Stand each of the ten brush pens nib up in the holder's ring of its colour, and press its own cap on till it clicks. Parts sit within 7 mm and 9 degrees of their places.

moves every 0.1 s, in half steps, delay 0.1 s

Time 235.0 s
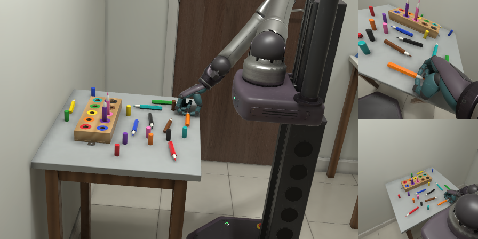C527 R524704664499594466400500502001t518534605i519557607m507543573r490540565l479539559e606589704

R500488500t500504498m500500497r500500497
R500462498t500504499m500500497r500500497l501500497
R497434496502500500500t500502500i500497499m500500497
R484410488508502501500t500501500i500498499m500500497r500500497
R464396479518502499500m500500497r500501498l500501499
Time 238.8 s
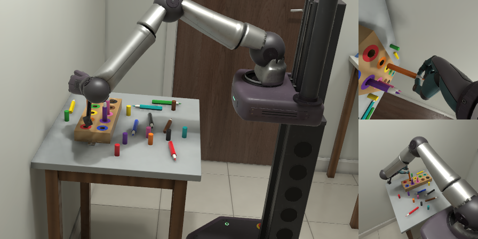C527 R437664624526535590404499528001t518534606i518556608m506544567r490542559l479541554e501588620

hold
hold
hold
R504502501500500502500
R504506501
R504510501
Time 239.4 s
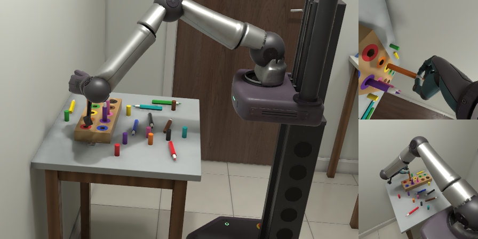C527 R438664624525535590404498528001t518534606i518556608m506544567r490542559l479541554e501588620

R502514502498500502500
R502518502
R502520502
R502522502
R502520502
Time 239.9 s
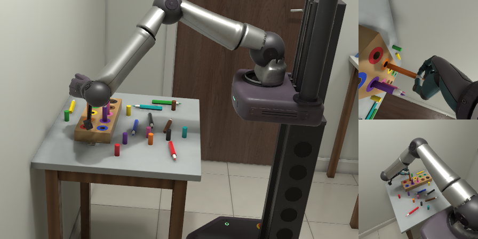C527 R438668624525535590404498528001t518534606i518556608m506544567r490542559l479541554e500590620

Re494516503
hold
R502500502
hold
hold
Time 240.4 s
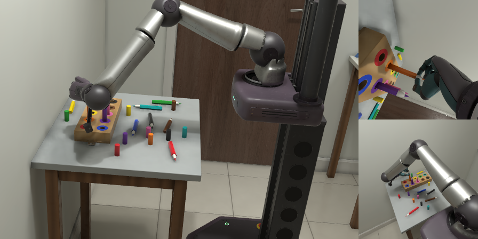C527 R438670624525535590404498528001t518534606i518556608m506544567r490542559l479541554e499592620

R502510502
R502522502
R502532502
R502534502
R502528502
R502522502t500502499i501497498r500499501
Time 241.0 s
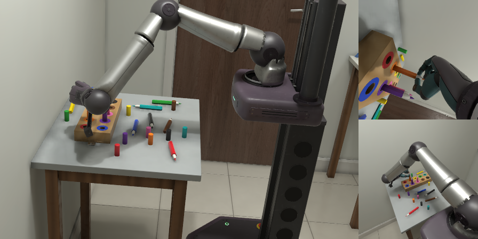C527 R438675624525535590404498528001t518534606i518556608m506544567r490542559l479541554e498596619

Rt500501500i500499500r500500501
R502502502t500499500i500501500r500501500
R502494502t500496501i499503500r500501499
R502490502t500494501i499505500
R502486502t500492501i499510499m500500502r500500502l500499502
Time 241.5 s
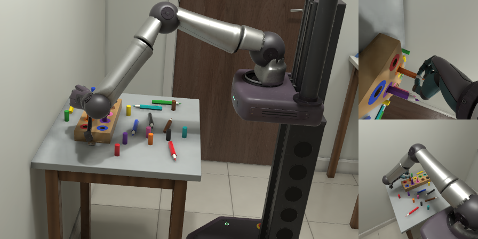C527 R438677624525535590404498528004t518532607i518558608m506544567r490543559l479541554e498597619

R503480504t499497499i499507499l500498503
R503462504m500499505r500497504
R509444503498500500500i500501500m500499505r500498504l501499503
R526432498492496501500
R548430495486492504500r500500502
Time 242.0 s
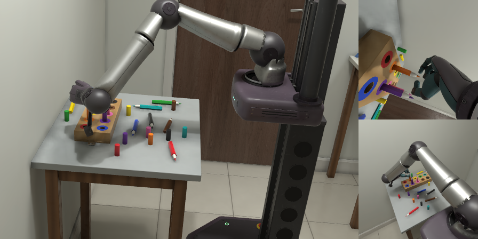C527 R438670624525536590404498528012t517527606i517566608m506543573r490540564l479539558e500590621

R571444491481488505500r500500502l500500501
R585462489477486506500l500500501
R573480491480488503500e533440543
R554490494486492502500
R528496498492496499500
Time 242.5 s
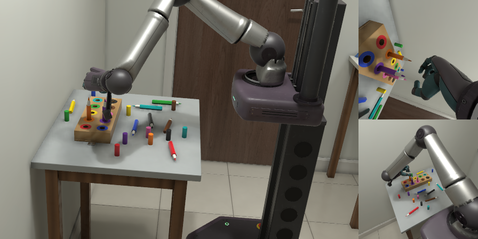C527 R451662622516548586402498519012t517527606i517566608m506543574r490540566l479539559e507575629

hold
hold
hold
hold
Rt501497504i499504506
R502500502t501487514i497516515
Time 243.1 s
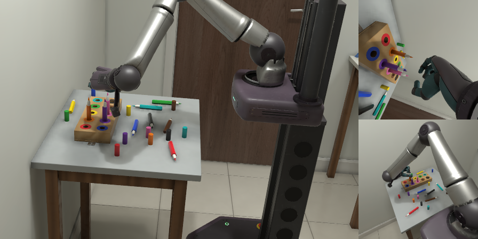C527 R453662622515550585402499518012t517527606i517566608m506543574r490540566l479539559e508574630

Rt502476518i498530516
Rt500468513i499533509
R502498502t498473504
Rt497484499i501510498
Rt497492498
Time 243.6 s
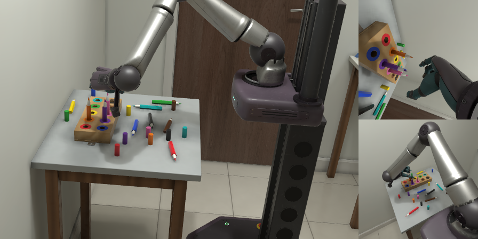C527 R453662622515550585402499518063t518495625i515603624m506543574r490540566l479539559e508574630

hold
hold
hold
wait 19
R523498503t500509502i499496501
R549498502498500500500t500517501i499489500
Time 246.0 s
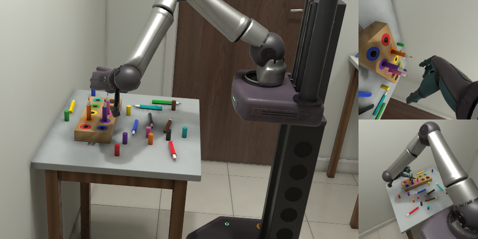C527 R454662622515550585402499518068t515489623i515601625m506543574r490540566l479539559e508574630

R597498499496498501500t500516501
R639498497492496501500t500512500i500493499
R663496493490494502500t500512500i500492499e535450517
R667496494488494500500t500514500i500488500e535454515
R651496495488492500500t500512500i500488500e530462512
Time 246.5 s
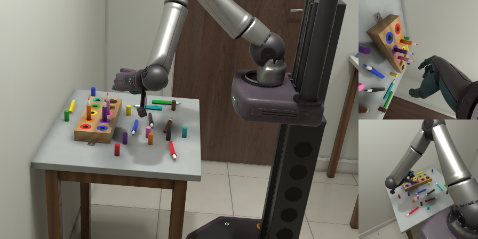C527 R479662621512554583401499515037t515512624i515584625m506543574r490540566l479539559e514566633

R631498494488492500500t500510500i500488500e525468506
R598498495488492500500t500509500i500488500
R568498493488494500500t500508500i500488500
R534498495488494500500t500507500i500495500
R503500495486494500500t500503500i500496500
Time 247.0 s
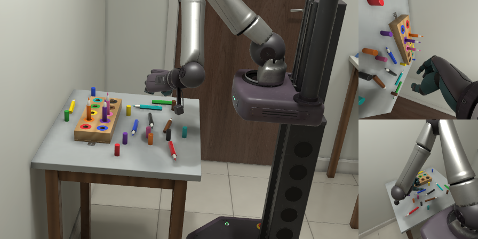C527 R498662619507561579400500510015t515525624i515567625m506543574r490540566l479539559e518560634

R469508497486492500500t500499500
R443520497486492500500t501503499i501493499r500500499
R417538497488492500500t501500500i500499500r499500500
R402552497490492500500t501505499i501496499r500500499e465548520
R411564500t500501500i500502500r500500501e455560513
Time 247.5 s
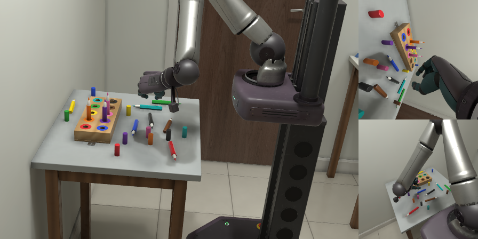C527 R486667618504568573400501504011t516528624i515564625m506543574r490540566l479539559e517563638

R434570502496496501500r501500500
R462572502r500500501
R484572502r499500500
R496572501
R500572502
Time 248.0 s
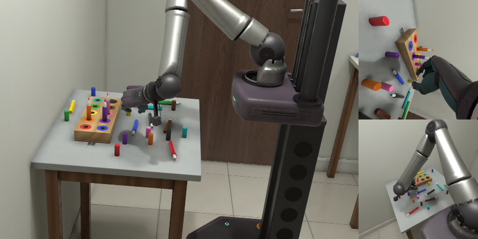C527 R477680618503569572400501503010t515529624i516565625m506543574r490540566l479539559e510573638

R502566502e468556491
R502556502r501500500
R502538500
R502524500
hold
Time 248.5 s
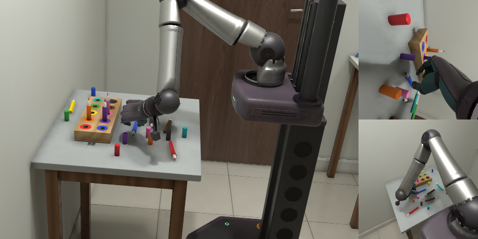C527 R477692618502569572400501503010t515529624i516565625m506543574r490540566l479539559e504583635

R502504502
hold
hold
R502514502498500500500
R502528500t500504500i500497500
R502536500
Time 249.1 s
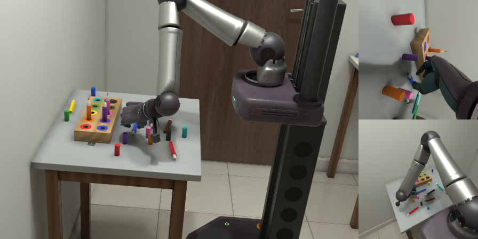C527 R477695618502570572400500503009t515529624i516564625m506543574r490540566l479539559e502586635

R500534500i500497500
R500522502t499503500i500496500
R502512502t499503500
Ri500496500
Rt500503500i500496500
